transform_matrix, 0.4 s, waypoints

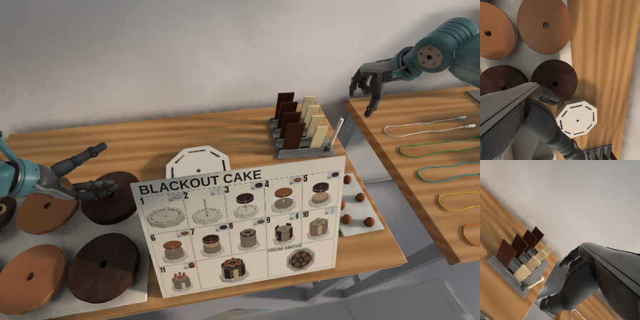R 546 -411 1090, 0 0 -100, 100 0 0, 47, tips 15 4 124, 15 88 125, 6 44 75. L 471 232 1050, 55 -79 -27, 16 -22 96, 96, tips 15 12 123, 21 -106 124, 4 -106 125. Base. Head -10 52. Camera 106 -13 1485, 61 -11 -79, -18 -98 0
right matrix: -0.003 1.000 -0.001 0.546 1.000 0.003 0.002 -0.411 0.002 -0.001 -1.000 1.090; gripper: 0.047; thumb: 0.015 0.004 0.124; index: 0.015 0.088 0.125; middle: 0.006 0.044 0.075
left matrix: 0.820 0.156 0.551 0.471 0.573 -0.223 -0.789 0.232 0.000 0.962 -0.272 1.050; gripper: 0.096; thumb: 0.015 0.012 0.123; index: 0.021 -0.106 0.124; middle: 0.004 -0.106 0.125
base: 0.000 0.000 0.000
head: -0.176 0.909

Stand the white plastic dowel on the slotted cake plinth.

right matrix: -0.002 1.000 -0.001 0.554 1.000 0.002 0.002 -0.412 0.002 -0.001 -1.000 1.079; gripper: 0.022; thumb: 0.015 0.021 0.124; index: 0.015 0.070 0.125; middle: 0.006 0.043 0.075
